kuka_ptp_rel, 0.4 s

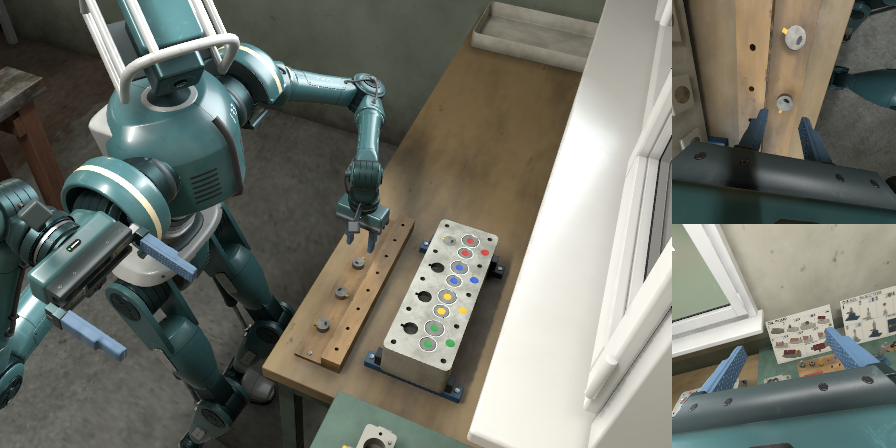R joints 15 80 58 122 -98 92 25, 344 -451 588, 96 -5 -27, -6 -100 -2, 110. L joints 59 49 -76 122 -112 92 -24, 358 174 92, 0 0 -100, -100 8 0, 44. Torso joints 431. Base. Camera 688 -745 1142, -28 64 -71, 91 42 2

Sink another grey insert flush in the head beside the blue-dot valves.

L: PTP_REL {A1 -1.91, A2 -0.84, A3 -3.01, A4 -2.39, A5 -3.40, A6 -3.38, A7 -9.40}
